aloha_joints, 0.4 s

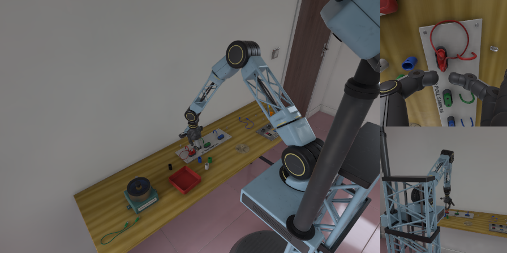R joints 9 48 18 105 -31 28 40, 724 45 74, 6 -1 -100, 98 -18 6, 17, tips 0 -21 158, 30 121 160, 0 19 160, -30 125 157. Torso joints 586. Base. Camera -171 717 1051, 65 -48 -59, -62 -79 -5
[0.161, 0.843, 0.309, 1.835, -0.542, 0.489, 0.702, 0.11, 0.000, -0.021, 0.158, 0.030, 0.121, 0.160, 0.000, 0.019, 0.160, -0.030, 0.125, 0.157, 0.586, 0.000, 0.000, 0.000]

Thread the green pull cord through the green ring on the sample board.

[0.141, 0.726, 0.388, 1.870, -0.513, 0.580, 0.708, 0.11, 0.000, -0.021, 0.159, 0.030, 0.124, 0.157, 0.000, 0.019, 0.160, -0.030, 0.125, 0.157, 0.587, 0.000, 0.000, 0.000]
